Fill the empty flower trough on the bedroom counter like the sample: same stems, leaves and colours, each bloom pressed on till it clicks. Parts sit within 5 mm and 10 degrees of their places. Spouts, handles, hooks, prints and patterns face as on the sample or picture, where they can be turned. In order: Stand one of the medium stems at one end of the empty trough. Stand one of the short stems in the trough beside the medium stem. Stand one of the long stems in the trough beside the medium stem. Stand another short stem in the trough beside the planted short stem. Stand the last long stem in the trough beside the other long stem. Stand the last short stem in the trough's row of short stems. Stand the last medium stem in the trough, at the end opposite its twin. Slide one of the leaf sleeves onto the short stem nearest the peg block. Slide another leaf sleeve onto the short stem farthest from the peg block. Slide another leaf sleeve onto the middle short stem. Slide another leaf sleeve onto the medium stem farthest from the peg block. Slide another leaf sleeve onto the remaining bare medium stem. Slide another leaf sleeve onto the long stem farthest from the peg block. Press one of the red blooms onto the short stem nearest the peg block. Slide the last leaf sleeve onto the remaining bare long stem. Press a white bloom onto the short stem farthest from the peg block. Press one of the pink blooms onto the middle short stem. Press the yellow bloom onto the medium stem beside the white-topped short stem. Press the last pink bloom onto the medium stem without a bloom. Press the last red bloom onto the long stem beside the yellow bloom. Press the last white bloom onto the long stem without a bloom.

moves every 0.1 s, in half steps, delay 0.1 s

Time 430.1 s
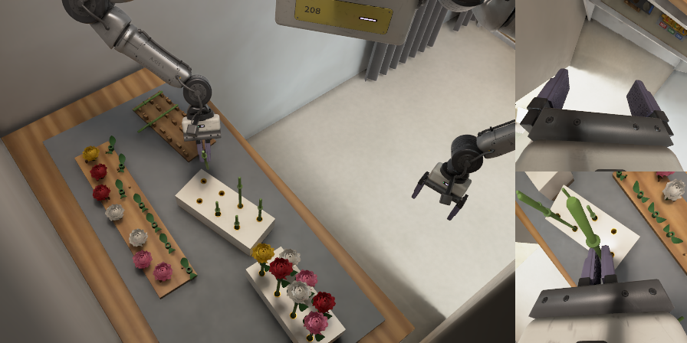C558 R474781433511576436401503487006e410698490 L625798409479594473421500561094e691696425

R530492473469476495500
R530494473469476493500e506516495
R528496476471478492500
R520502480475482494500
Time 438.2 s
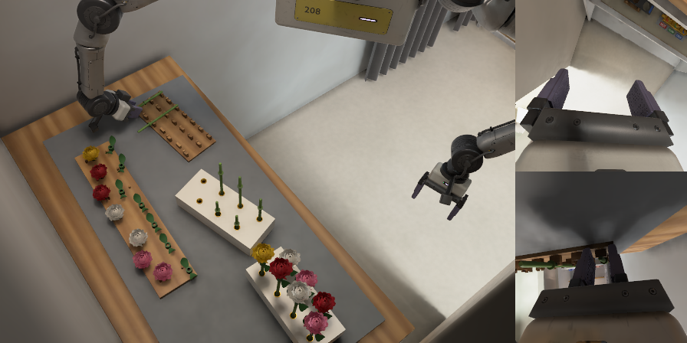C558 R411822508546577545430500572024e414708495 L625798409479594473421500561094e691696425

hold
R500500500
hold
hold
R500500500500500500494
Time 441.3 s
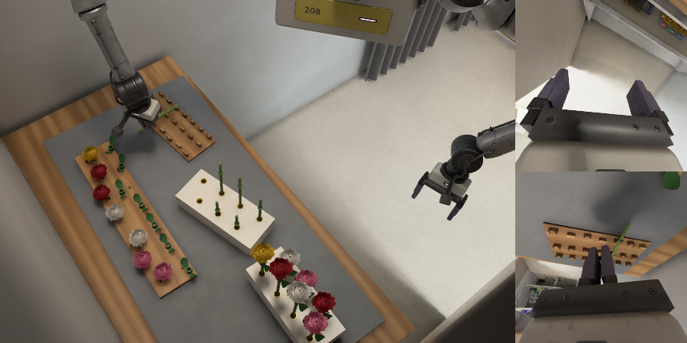C558 R430800476507599512407502536006e406682503 L625798409479594473421500561094e691696425

R539472434469476509500
R540472434468476507500
R540472434468476505500
R543470436468476503500
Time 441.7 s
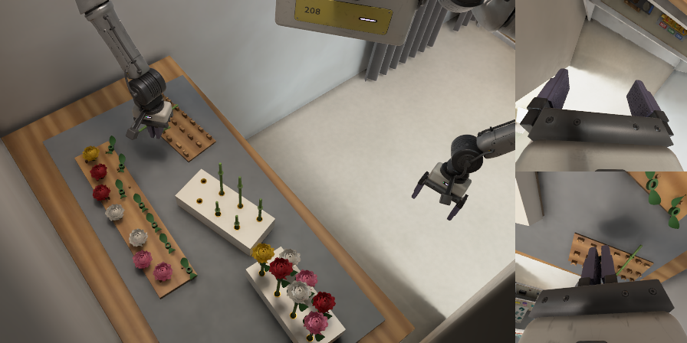C558 R438794462500600491402502520006e406682503 L625798409479594473421500561094e691696425

R542470434466476501500
R544470434466476499500
R545470436468476499500
R543470436468476499500
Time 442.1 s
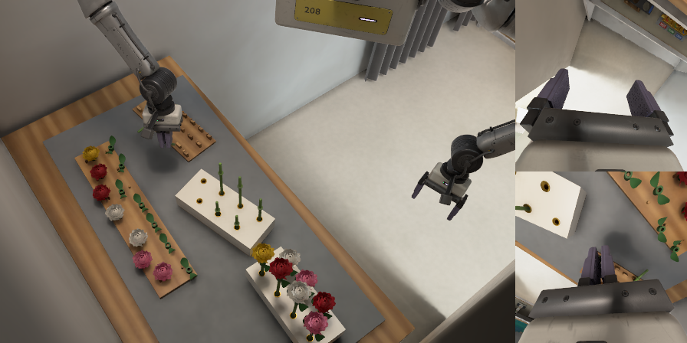C558 R447788449502595468400503502006e406683502 L625798409479594473421500561094e691696425

R543470436468476499500
R545472436468476499500
R545476436468476497500e504518474
R545480436467476495500
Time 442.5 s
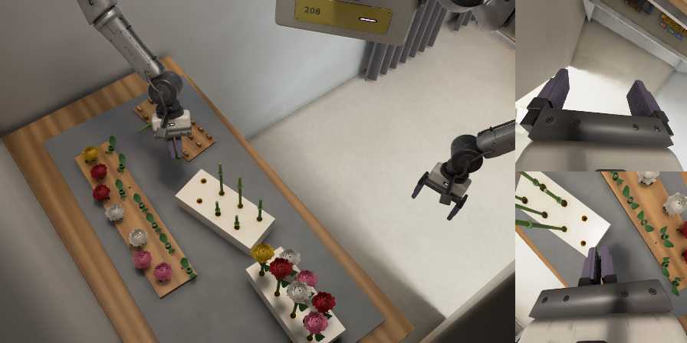C558 R456781436510585448401502484006e406686499 L625798409479594473421500561094e691696425

R545486436467476493500
R545494442469476493500
R536502453475482494500
R525508468484488495500
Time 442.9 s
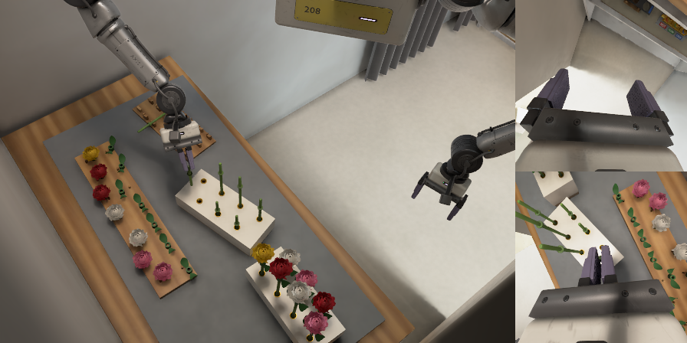C558 R465779423523571433405500468006e408692494 L625798409479594473421500562094e691696425

R512508481492492497500
R507504491496496498500
R502500496498498498500
hold
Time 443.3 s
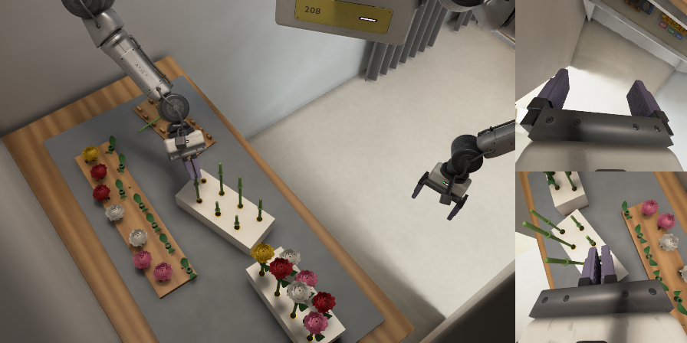C558 R468780418529565430408500462006e409696492 L625798409479594473421500561094e691696425

hold
R500500500
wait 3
R502510498
R502518496
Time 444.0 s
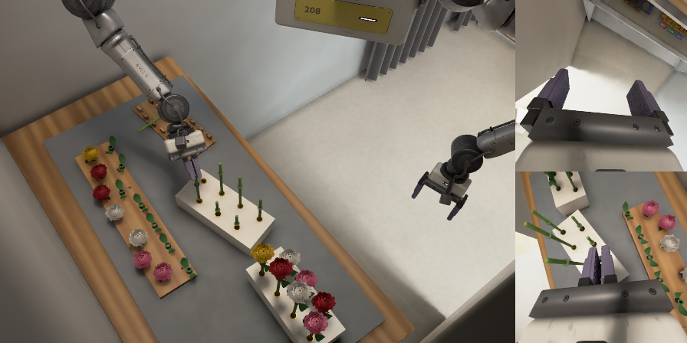C558 R469780418530564429408500461006e409696492 L625798409479594473421500561094e691696425

R502522496
R500524498
R500534500
R500546500
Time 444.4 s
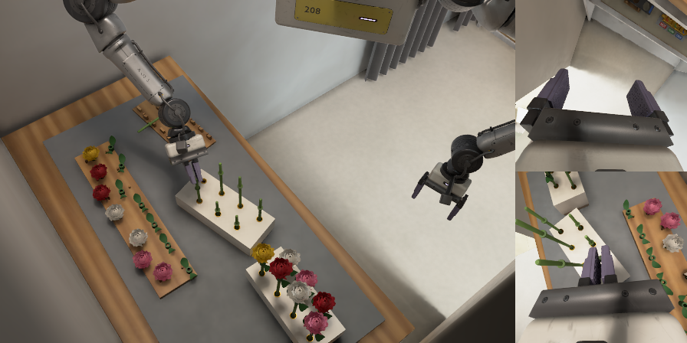C558 R469784417530564429408500461006e410700491 L625798409479594473421500561094e691696425

R500552500e513532491
R500550502500500500518
R498532500
hold
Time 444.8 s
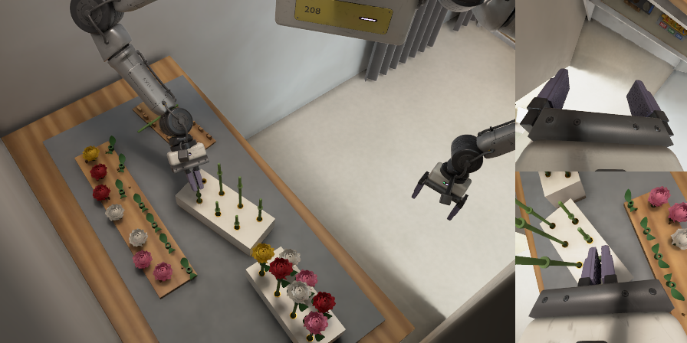C558 R469794417530564429408500461006e413706489 L625798409479594473421500561094e691696425

hold
hold
hold
hold
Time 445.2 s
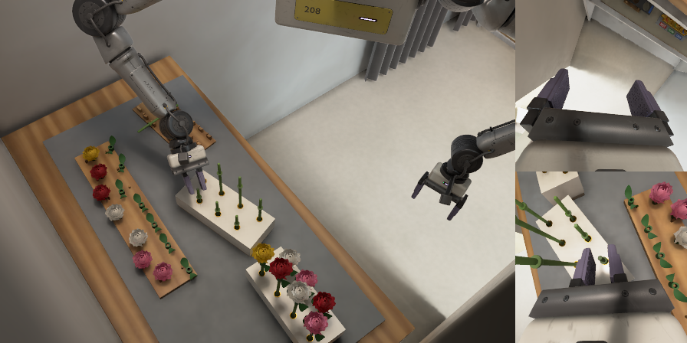C558 R469795417530564429408500461024e413707489 L625798409479594473421500562094e691696425

hold
hold
hold
hold
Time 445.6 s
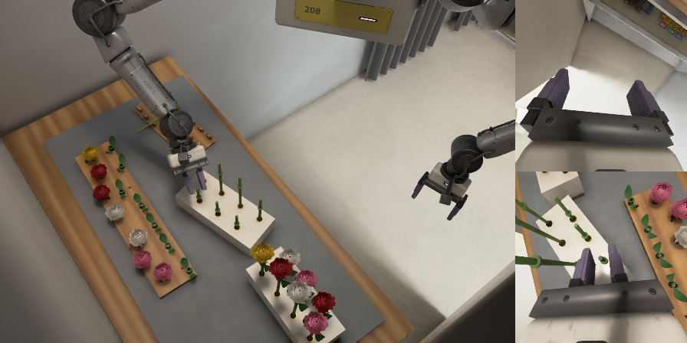C558 R469795417530564429408500461024e413707489 L625798409479594473421500562094e691696425

hold
R490492525
R476486550502502502500
R462492570512510505500
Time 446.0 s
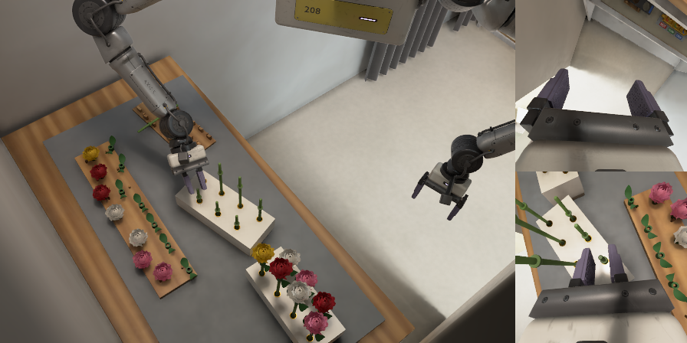C558 R468795418530564429408500461024e413707491 L625798409479594473421500561094e691696425

R458502566523518506500
R459510556527524506500
R462516549529524508500
R464518545531524507500
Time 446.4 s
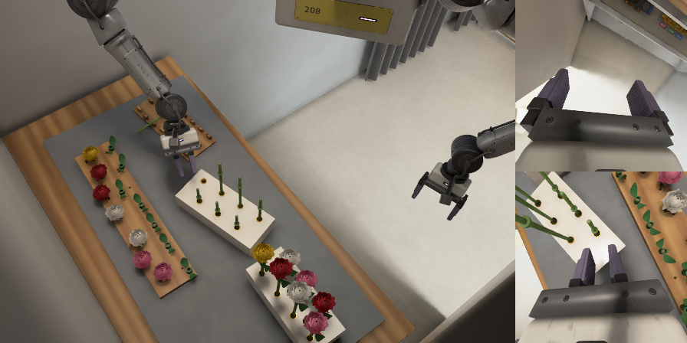C558 R460795432520574436404501472024e410699497 L625798409479594473421500562094e691696425

R464516543531524505500
R464516543531524505500
R464516545530524503500
R466516545530524501500
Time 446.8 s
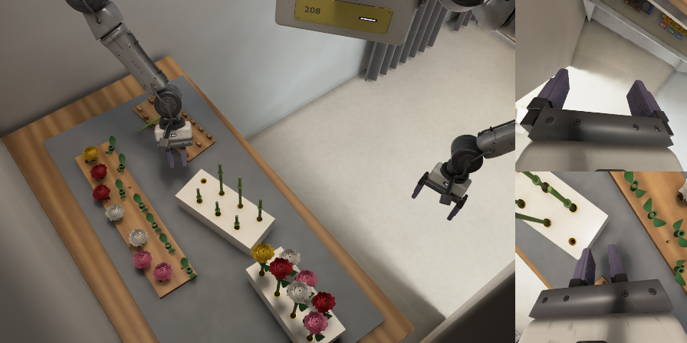C558 R453798441507587451401501489024e409695497 L625798409479594473421500562094e691696425

R464516545532526501500e495484492
R466516545532526499500e495484490
R466514543530524497500
R466516547530524497500
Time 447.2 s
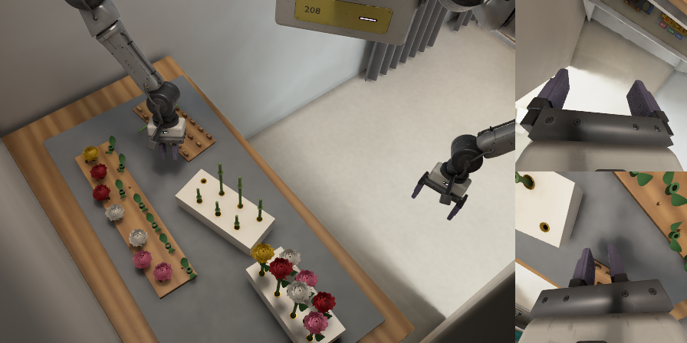C558 R446801450499595470400502507024e408692496 L625798409479594473421500561094e691696425

R468514547532524495500
R470514545532524493500
R468514545532524493500
R468514547529526491500
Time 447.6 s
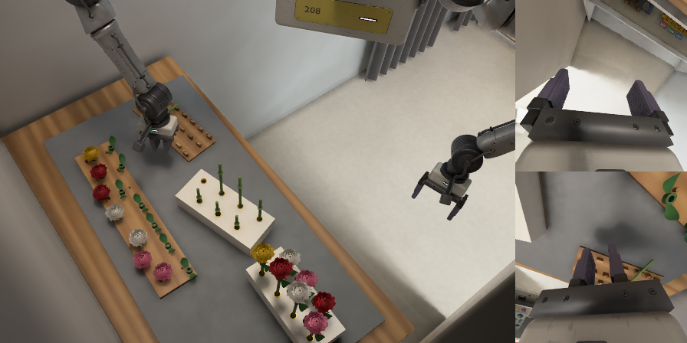C558 R439804460500600491403502524024e407690495 L625798409479594473421500562094e691696425

R470512547529526489500
R470512547529524487500
R470512545529524487500
R472512545527524486500
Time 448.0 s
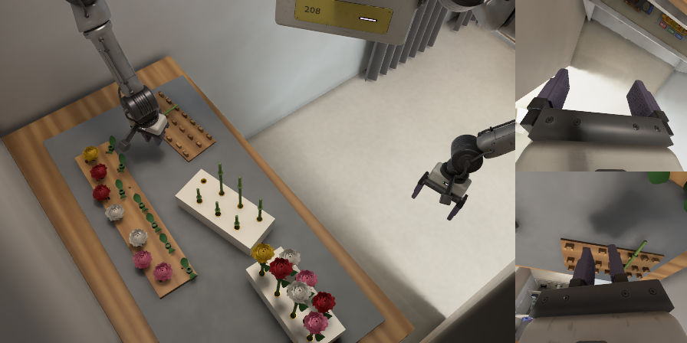C558 R433807470507599512409502541024e407689495 L625798409479594473421500562094e691696425

R472512545527526486500
R472510547527526484500
R472510545527524484500
R474510542527524482500
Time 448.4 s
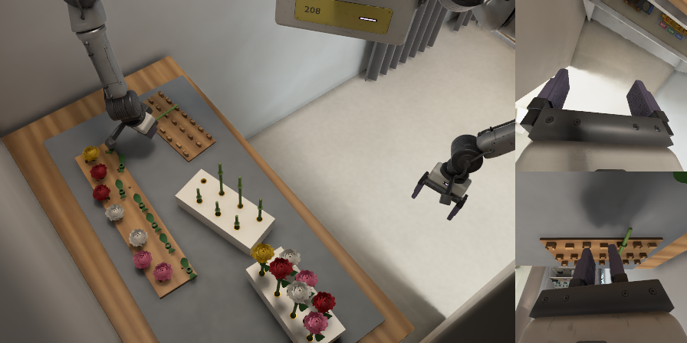C558 R427809479521594528418501557024e407690494 L625798409479594473421500561094e691696425

R475510540525524482500
R479508532519520484500
R486506523513514489500
R493504513507508493500
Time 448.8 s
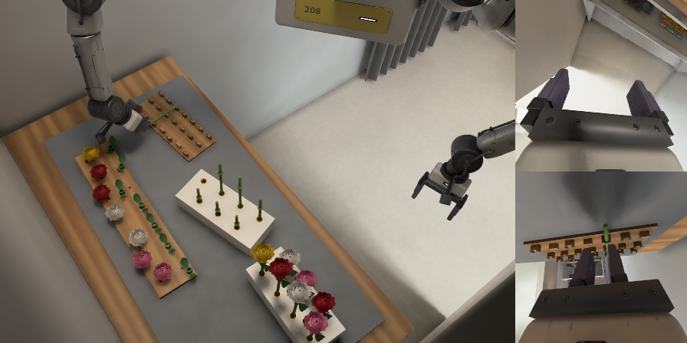C558 R421811487537585538428501569024e408694494 L625798409479594473421500561094e691696425

R497502508504504498500
hold
hold
hold
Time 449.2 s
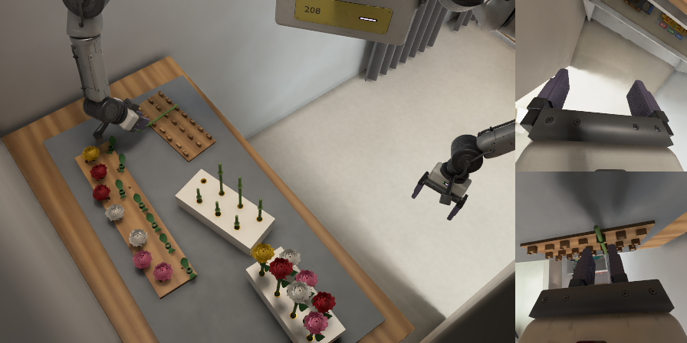C558 R420812489541582539431500572024e409695493 L625798409479594473421500561094e691696425

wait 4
R498520500502500500500
R498542500
R502552498e518546470
R502544500
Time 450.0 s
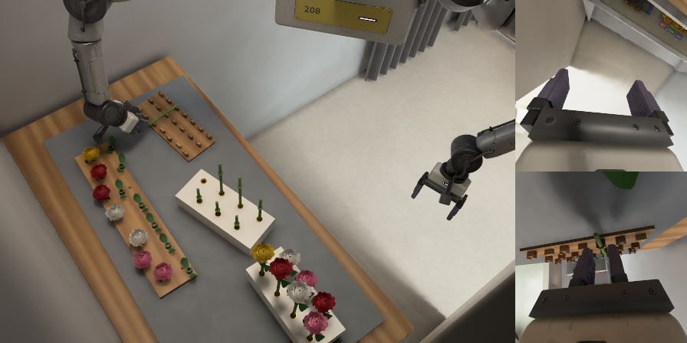C558 R420816489541582540431500572024e410699491 L625798409479594473421500561094e691696425

R498526500
hold
hold
R500500500500500500494
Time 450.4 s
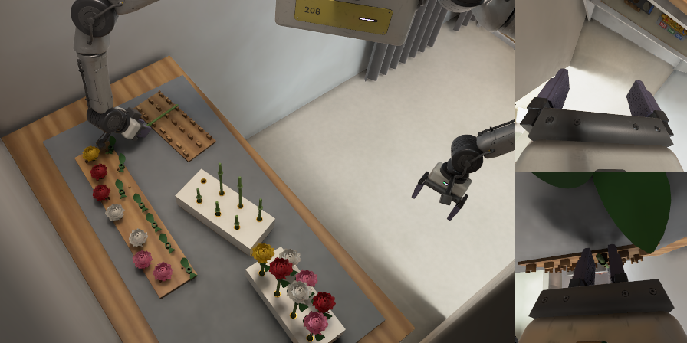C558 R420822489541582540431500572024e412705488 L625798409479594473421500561094e691696425

R500500500
hold
R500500500500500500494
R500500500500500500494
R500500500500500500495
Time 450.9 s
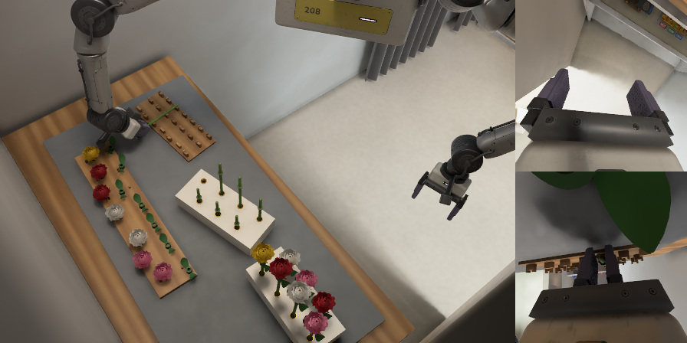C558 R420822489541582540431500572015e412705488 L625798409479594473421500561094e691696425

R500500500500500500496
hold
R500500500500500500497
hold
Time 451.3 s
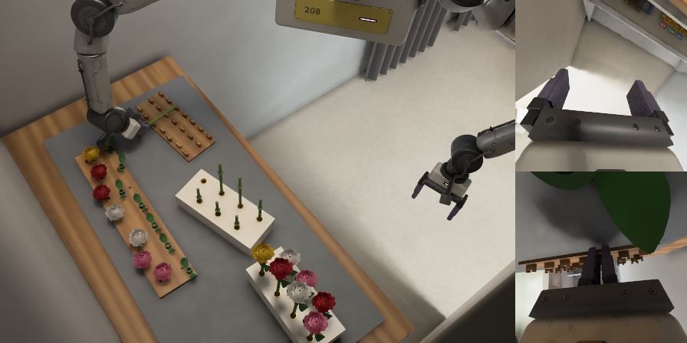C558 R420822489541582540431500572007e412705488 L625798409479594473421500561094e691696425

hold
hold
R504470496498498502505
R507444491494494505500
R512436481487486511500
